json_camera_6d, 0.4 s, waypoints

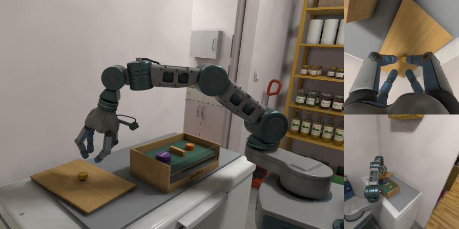R -252 126 826, -32 91 27, -71 -4 -70, 38, tips 0 -29 158, 28 0 157, 0 28 157, -28 0 157. Base. Camera 465, 6 -97 -25
{"arm": {"position": [-0.252, 0.126, 0.826], "rotation": [0.620, 0.423, -0.661, -0.715, -0.044, -0.698], "gripper": 0.038, "thumb": [0.000, -0.029, 0.158], "index": [0.028, 0.000, 0.157], "middle": [0.000, 0.028, 0.157], "ring": [-0.028, 0.000, 0.157]}, "base": [0.000, 0.000, 0.000]}

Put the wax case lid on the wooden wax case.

{"arm": {"position": [-0.290, 0.161, 0.828], "rotation": [0.606, 0.413, -0.679, -0.738, -0.027, -0.675], "gripper": 0.039, "thumb": [0.000, -0.028, 0.158], "index": [0.029, 0.000, 0.157], "middle": [0.000, 0.029, 0.157], "ring": [-0.029, 0.000, 0.157]}, "base": [0.000, 0.000, 0.000]}
